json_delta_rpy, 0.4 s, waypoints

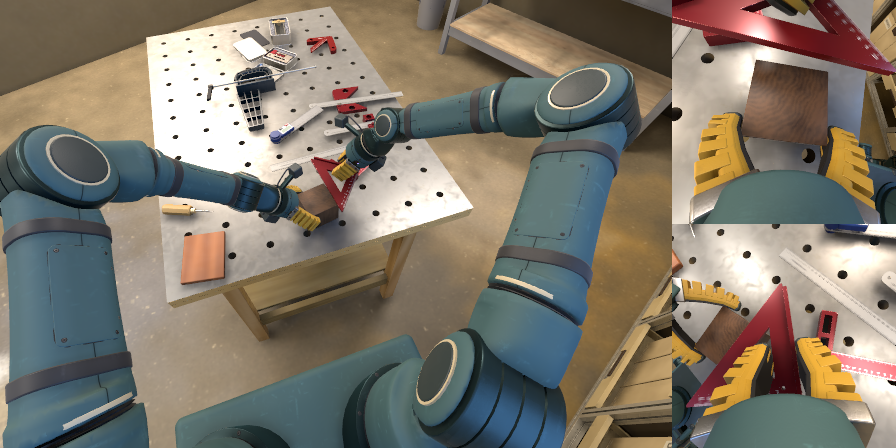R 620 -232 103, 35 45 -82, 78 -62 -1, 23. L 568 -116 45, 11 -66 -74, -99 -17 0, 74. Camera 76 -23 731, 52 -18 -84, -33 -94 0

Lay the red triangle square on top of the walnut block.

{"right": {"position": {"x": -4.2, "y": 46.1, "z": -21.6}, "rotation": {"roll": 0.3, "pitch": -0.2, "yaw": 3.3}, "grip": 0.17}, "left": {"position": {"x": 0.2, "y": 0.3, "z": -1.7}, "rotation": {"roll": 0.1, "pitch": 0.1, "yaw": 0.1}, "grip": 0.70}}
